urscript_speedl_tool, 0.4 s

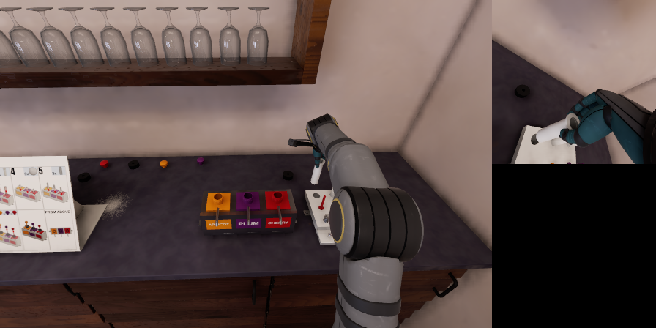R 242 465 590, 9 100 2, 47 -6 88, 19, tips 13 22 104, 18 54 105, 3 54 105. Base. Camera 662, 0 63 78, 100 0 0

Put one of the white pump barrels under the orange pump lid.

speedl(in_tool([0.144, -0.141, -0.080, 0.00, 0.00, 0.00]), a=5)
rq_move(242)
set_thumb([0.000, 0.000, 0.000])
set_index([0.000, 0.000, 0.000])
set_middle([0.000, 0.000, 0.000])
set_base([0.000, 0.000, 0.000])
